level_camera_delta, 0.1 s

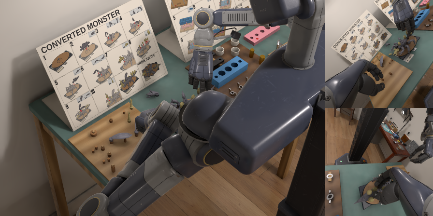R 157 1255 1254, 0 100 2, -8 2 -100, 13, tips 15 33 125, 23 61 126, 6 61 125, -10 40 66, -21 39 60. L -2 1199 998, 1 100 0, 38 -1 -92, 11, tips 15 -34 125, 24 -60 125, 6 -60 125, -10 -40 66, -22 -39 59. Base. Camera 1345, 1 73 68, 100 -1 0

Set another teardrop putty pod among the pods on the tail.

R500503500500500500501t500500500i500500500m500500500r500500500l500500501 L500500500500500500500t500500500i500501500m500500500r500500500l500500500 B500500500
